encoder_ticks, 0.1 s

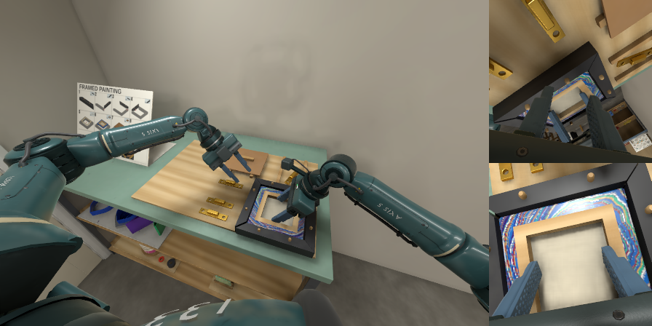R joints 60 22 -66 97 -105 75 -24, 446 36 38, 0 51 -86, 100 0 0, 71. L joints 75 56 -76 97 -70 66 79, 489 172 100, 6 -61 -79, 68 -55 48, 40. Torso joints 382. Base. Camera 111 29 462, 74 26 -62, 33 -94 0
2730,2303,1295,3153,859,2906,1772,71,2900,2688,1187,3156,1249,2801,2945,40,382,0,0,2048

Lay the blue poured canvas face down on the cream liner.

2729,2303,1294,3154,858,2905,1772,75,2868,2612,1271,3113,1072,2850,2827,40,382,0,0,2048
